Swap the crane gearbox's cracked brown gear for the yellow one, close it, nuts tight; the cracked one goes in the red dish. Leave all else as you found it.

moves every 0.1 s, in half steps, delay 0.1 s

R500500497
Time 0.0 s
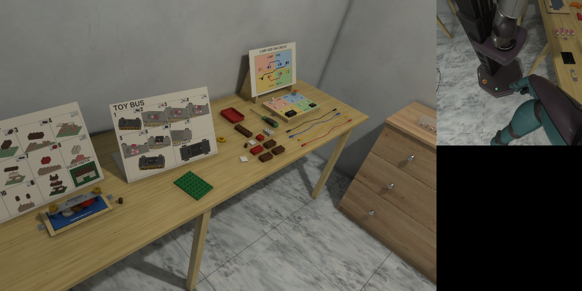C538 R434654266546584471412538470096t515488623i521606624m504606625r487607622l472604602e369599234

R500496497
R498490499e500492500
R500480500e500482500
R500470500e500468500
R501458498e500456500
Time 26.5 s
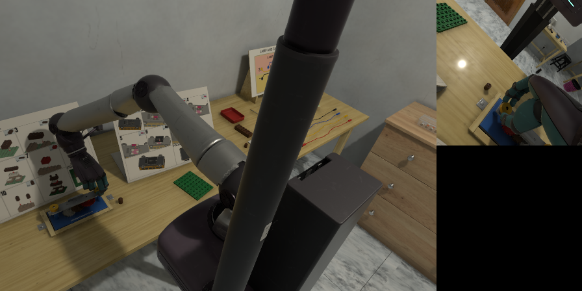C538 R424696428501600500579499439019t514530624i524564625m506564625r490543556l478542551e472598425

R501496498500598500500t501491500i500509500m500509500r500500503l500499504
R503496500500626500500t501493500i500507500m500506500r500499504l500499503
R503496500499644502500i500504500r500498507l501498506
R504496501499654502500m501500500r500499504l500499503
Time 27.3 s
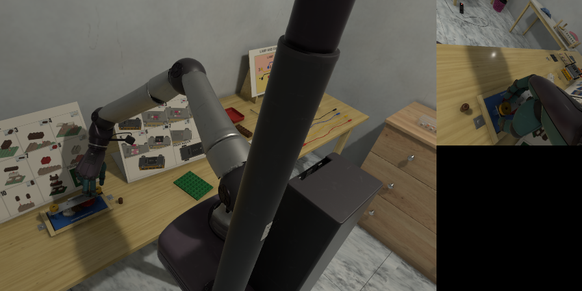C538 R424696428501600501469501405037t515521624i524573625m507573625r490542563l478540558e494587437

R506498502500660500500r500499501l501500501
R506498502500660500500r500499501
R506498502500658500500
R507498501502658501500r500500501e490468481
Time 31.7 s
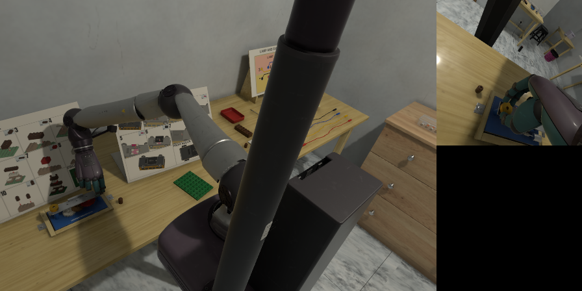C538 R424697428500600500559500419017t516531624i524563625m506564624r490540563l479539556e484609436

R503496500500342500500r500500497l500500498
R504496498501342498500r500501497l500500498
R504498498501342498500t500518494l500500498
R503498497501342498500
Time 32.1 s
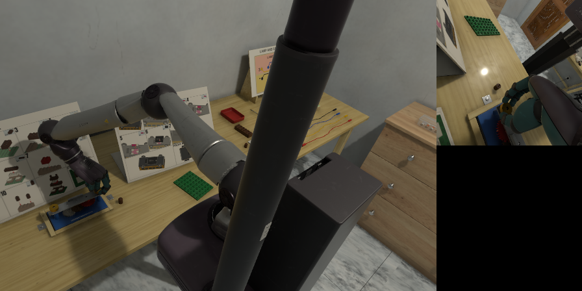C538 R424697428499600499599501487017t516531624i524561625m506564624r490540559l479540553e475605429

R504498498501340498500i498492498r500501498l500501499
R504498495501340498500
R505498497500340500500
R505498497500340500500r499501499l500501499
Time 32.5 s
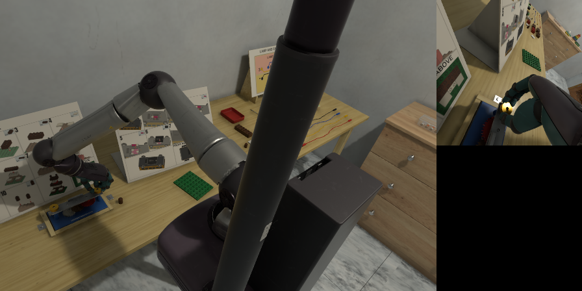C538 R424697428500600500576500565017t516531624i524562625m506563624r490542557l479541552e475594427

R507498498500342500500e564432524
R508498497500342500500
R510498498499342502500
R508498499499340502500
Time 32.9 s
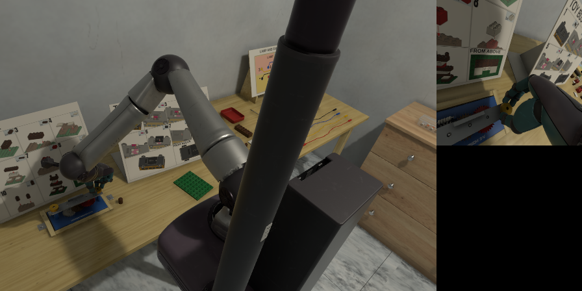C538 R424697428500600500502500600017t516531624i523562625m506563624r490542556l478541551e483584429

R510498501499340502500e604456536
R510498501499340502500e603468534
R510498501499340502500
R510498504499340502500
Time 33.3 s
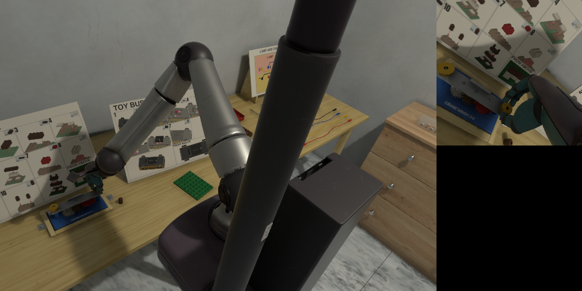C538 R424696428501600500427501568017t516531624i523562626m506563624r490542556l478542551e497576434

R509498502500340503500
R509498502499342502500
R509498502499342502500e492536515
R507498501498342499500
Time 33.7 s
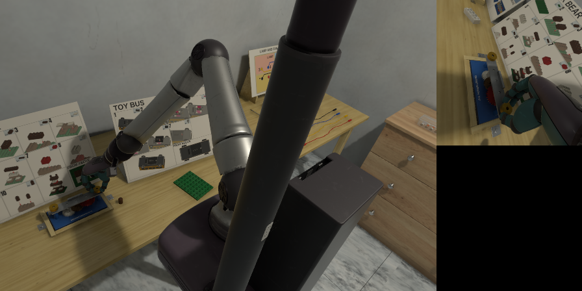C538 R424696428500600500400500490017t516531624i523562626m506563624r490542556l478542551e505575437

R507498501498340499500
R506496500498340499500
R504496501498342499500
R504496501498342499500t499518494i499491497r500501499
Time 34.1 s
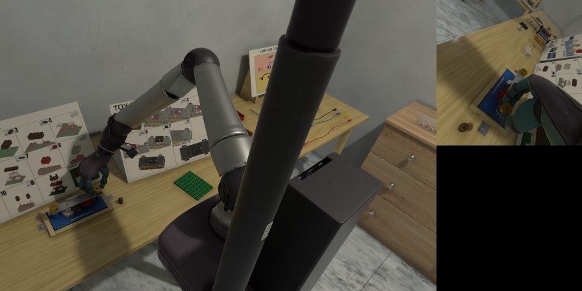C538 R424696428499600501450500413017t516531624i523562626m506564624r490542556l478542551e496585437

R503496500498342499500
R503496500500342497500
R503498500500342497500
R504498498500350497500
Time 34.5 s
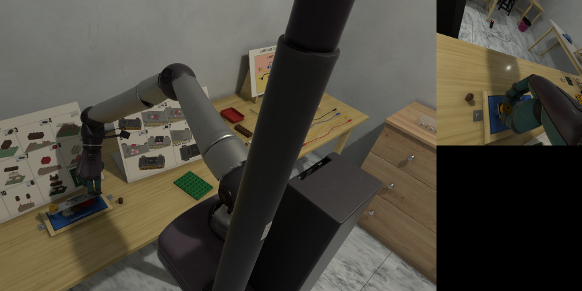C538 R424696429499600500521501402017t514531624i524561625m506564624r490543556l478542551e484593433

R503498497498388496500
hold
R503498500500472497500
hold
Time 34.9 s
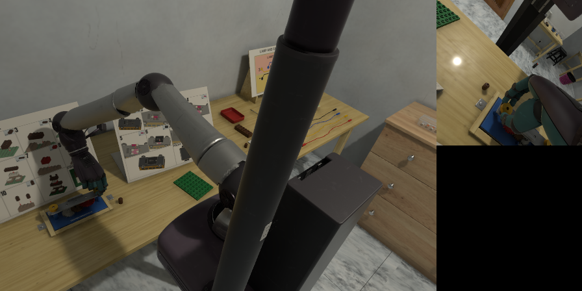C538 R424696428500600500577500436017t514531624i524561625m506564624r490543556l478542551e472597425

hold
hold
R503496500500502500500t501513496i499494498m500494498
R503496500500508500500t500505499i500498499m500498499
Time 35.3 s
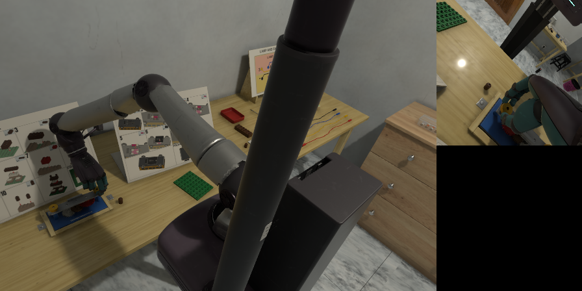C538 R424696428500600500579500439017t514531624i524561625m506564624r490543556l478542551e472597425

R503494500500532500500t500499500i500501500m500501500
R503494500500560500500t500497500i500503500m500503500
R503496500500598500500t500495500i500505500m500505500
R503496500500626500500t501491500i500511500m500509500r500498504l500499504
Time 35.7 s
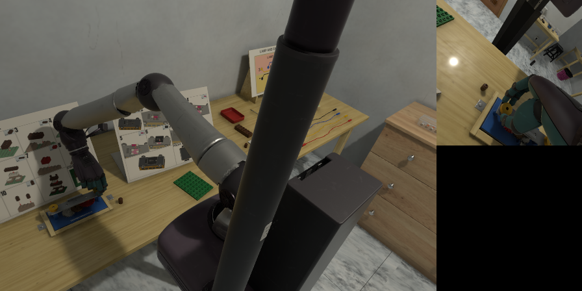C538 R424696428500600500567500426022t514528624i524564625m506567625r490543556l478542551e473597426

R504498501500644500500t501493500m500505500r500499504l500499503
R504496501500652500500t501496500i499505500r500498507l501498506
R504496501500656500500r500500504l500500503
R504496501499658502500r500500503l500500503
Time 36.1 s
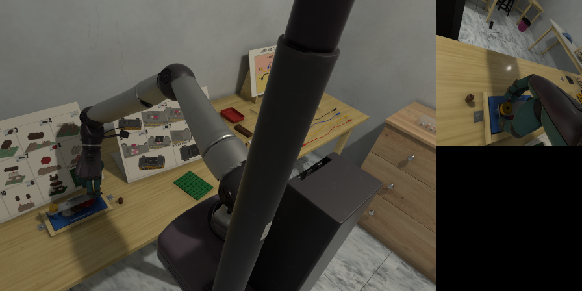C538 R424696428501600501500501400037t515521624i524573625m506573625r490541562l478540556e485592434

R504496501499658502500r500500502l500500502e595426519
R506498502499658502500r500500502
R507498504500658500500r500500502
R507500504500660500500l501500501
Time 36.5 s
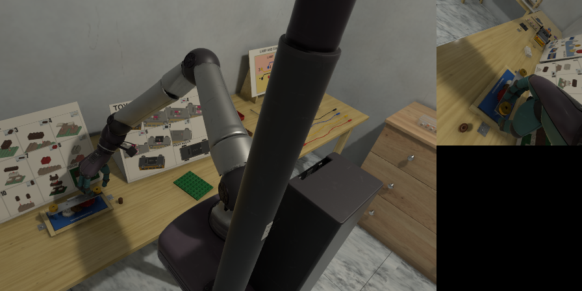C538 R424696428501600500426500433037t515521624i523573625m506573625r490541564l478540558e500581438

R509498502502660501500r500499501
R508498499502658501500r500499501e502476489
R510498498503658500500l500499501e475492486
R508498497501658498500e448506481
